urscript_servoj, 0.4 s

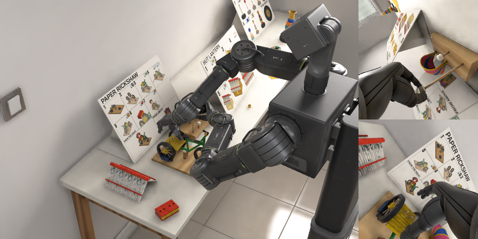R joints 92 0 -117 82 54 -72 88, 556 44 915, 3 -25 -97, 100 8 1, 81, tips 13 -8 104, 20 86 105, 5 87 105, -8 34 55, -18 33 50. L joints 41 3 -78 82 -36 -52 0, 564 -128 911, 94 25 -24, -26 97 0, 5, tips 13 -27 104, 13 -50 106, 5 -38 54, -9 -35 49, -18 -34 44. Torso joints 760. Base. Camera -263 1076 1984, 48 -64 -60, -80 -60 0
servoj([1.6074, 0.0017, -2.0493, 1.4301, 0.9393, -1.2530, 1.5304]) # right
rq_move(0) # right
set_thumb([0.013, -0.008, 0.104]) # right
set_index([0.020, 0.086, 0.105]) # right
set_middle([0.005, 0.087, 0.105]) # right
set_ring([-0.008, 0.034, 0.055]) # right
set_little([-0.018, 0.033, 0.050]) # right
servoj([0.7138, 0.0524, -1.3621, 1.4385, -0.6255, -0.9052, 0.0057]) # left
rq_move(240) # left
set_thumb([0.013, -0.027, 0.104]) # left
set_index([0.013, -0.050, 0.106]) # left
set_middle([0.005, -0.038, 0.054]) # left
set_ring([-0.009, -0.035, 0.049]) # left
set_little([-0.018, -0.034, 0.044]) # left
set_torso([0.760])
set_base([0.000, 0.000, 0.0000])

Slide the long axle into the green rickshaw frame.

rq_move(1) # right
set_thumb([0.013, -0.007, 0.105]) # right
set_ring([-0.008, 0.034, 0.056]) # right
servoj([0.7330, 0.0624, -1.3491, 1.4969, -0.5736, -0.9395, -0.0484]) # left
rq_move(255) # left
set_thumb([0.014, -0.035, 0.102]) # left
set_index([0.014, -0.043, 0.103]) # left
